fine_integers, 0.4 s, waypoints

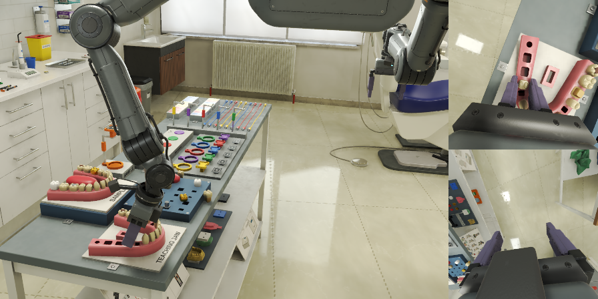R 605 -213 305, 0 0 -100, 0 -100 0, 94. L -124 431 49, -9 38 -92, 98 20 -1, 25. Base. Camera -1032 -28 690, 91 22 -37, 24 -97 3
60524,-21269,30483,31416,0,0,9400,-12395,43090,4905,-17781,-21703,-3437,2536,0,0,0

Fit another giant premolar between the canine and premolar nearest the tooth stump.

60514,-21274,30479,31414,0,-5,9400,-9390,43250,7164,-19302,-20747,-3274,3136,17,-16,0
